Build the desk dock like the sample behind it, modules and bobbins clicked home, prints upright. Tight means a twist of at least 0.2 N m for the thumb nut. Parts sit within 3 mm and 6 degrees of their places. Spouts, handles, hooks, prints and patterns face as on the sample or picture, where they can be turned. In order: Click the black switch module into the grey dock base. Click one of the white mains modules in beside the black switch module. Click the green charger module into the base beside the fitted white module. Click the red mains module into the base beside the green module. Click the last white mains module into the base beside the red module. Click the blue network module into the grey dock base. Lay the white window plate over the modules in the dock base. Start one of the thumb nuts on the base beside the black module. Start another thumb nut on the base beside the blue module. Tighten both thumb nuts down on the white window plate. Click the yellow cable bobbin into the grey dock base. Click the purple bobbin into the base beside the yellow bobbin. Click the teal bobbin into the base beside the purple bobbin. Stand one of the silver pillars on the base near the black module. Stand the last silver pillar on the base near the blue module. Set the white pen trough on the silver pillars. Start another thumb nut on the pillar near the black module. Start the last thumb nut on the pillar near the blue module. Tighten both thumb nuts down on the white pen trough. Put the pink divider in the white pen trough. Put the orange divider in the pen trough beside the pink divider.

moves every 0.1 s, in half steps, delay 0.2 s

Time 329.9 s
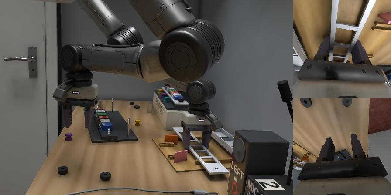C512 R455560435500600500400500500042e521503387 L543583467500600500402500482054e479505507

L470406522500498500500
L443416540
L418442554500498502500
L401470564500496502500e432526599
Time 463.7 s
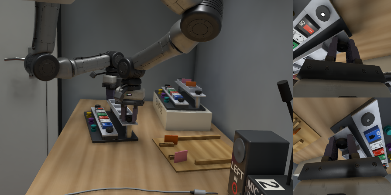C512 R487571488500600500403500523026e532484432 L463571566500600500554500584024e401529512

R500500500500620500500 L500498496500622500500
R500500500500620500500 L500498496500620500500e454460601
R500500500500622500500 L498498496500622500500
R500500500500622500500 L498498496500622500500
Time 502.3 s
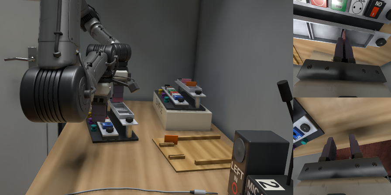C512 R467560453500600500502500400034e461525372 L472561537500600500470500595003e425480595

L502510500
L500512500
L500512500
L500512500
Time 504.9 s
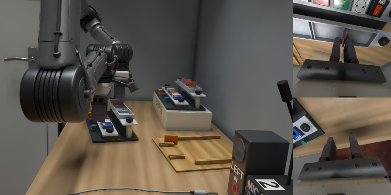C512 R467560453500600500502500400034e461525372 L474560534500600500471500596013e428482593

L582516406500514500500
L581520408500512500500
L581520408500512500500
L582520406500512498500
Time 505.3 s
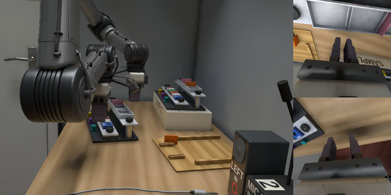C512 R467560453500600500502500400034e461525372 L491560515500600500479500598013e448492581

L579520408500512498500
L579522410500512500500
L575526416500510500500
L566532425500506498500
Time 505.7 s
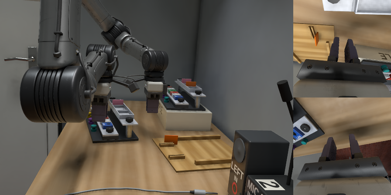C512 R467560453500600500502500400034e461525372 L509565495500600500487500599018e466498562

L544538447500504498500
L524536472
L509524491
hold
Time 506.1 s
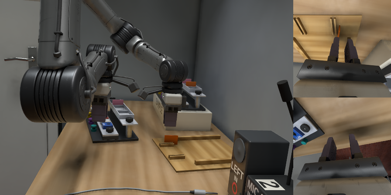C512 R467560453500600500502500400034e461525372 L522571479500600500493500600018e477501543

hold
hold
hold
hold
L500500502
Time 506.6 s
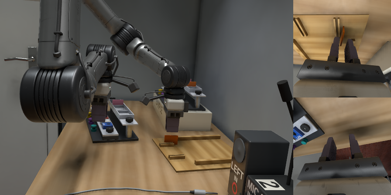C512 R467560453500600500502500400034e461525372 L524574478500600500493500600018e477502540

hold
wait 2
L502514500
L502528500
L500534498
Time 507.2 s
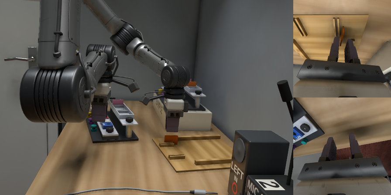C512 R467560453500600500502500400034e461525372 L524574478500600500493500600018e477502540

L500530498500500500482
L500520500
L500510502
hold
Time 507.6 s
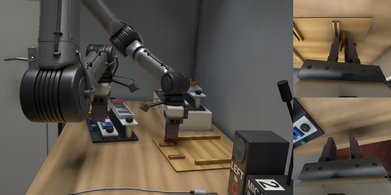C512 R467560453500600500502500400034e461525372 L524581478500600500493500600018e477504537

L500500500
hold
hold
hold
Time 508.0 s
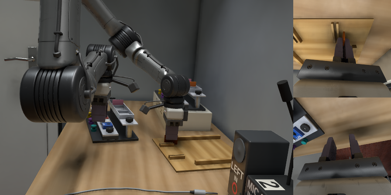C512 R467560453500600500502500400034e461525372 L524582478500600500493500600003e476504537

hold
L500476500
L496450504500498500500
L480426519500496500500
L459414537500492502500
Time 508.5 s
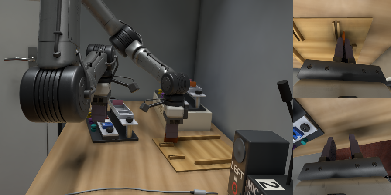C512 R467560453500600500502500400034e461525372 L524578478501600500493500600003e477503538

L435426555500488502500
L418448570500486502500
L406468577500486502500
L403476581500484502500
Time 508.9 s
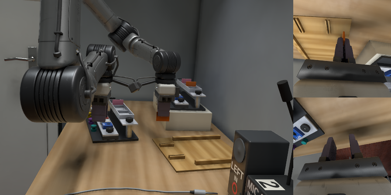C512 R467560453500600500502500400034e461525372 L514562487501600500486500599003e473499552

L405480581500484500500
L405484581500486500500
L410494575500488502500
L419506566500492502500
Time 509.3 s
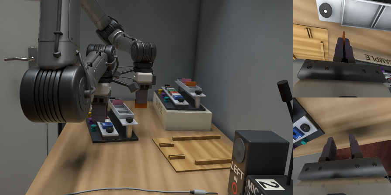C512 R467560453500600500502500400034e461525372 L496557502501600500477500597003e457496572

L442522548
L468530528500498500500
L489522511
hold
